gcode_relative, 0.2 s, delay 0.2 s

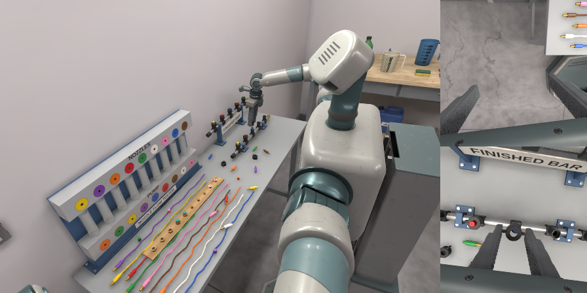R 498 -643 114, 14 -1 -99, -14 -99 -1, 41. L 397 601 261, 0 0 -100, 0 -100 0, 128. Base. Camera 76 613 876, 38 -73 -57, -91 -40 -9

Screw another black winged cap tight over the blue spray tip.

T1 G91 G1 X0.0 Y0.0 Z0.0 A0.0 B0.0 C0.0 S30.8
